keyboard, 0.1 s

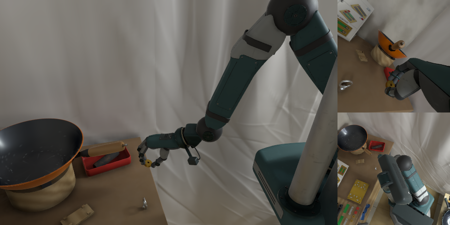R -62 575 631, -36 93 8, -90 -37 21, 19, tips 15 29 124, 24 61 125, 7 64 125. Base. Camera 1468, 0 52 85, 100 -1 0

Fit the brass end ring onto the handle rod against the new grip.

> d4 r16 s7 i1 j6 x15 middle -1 -1 0
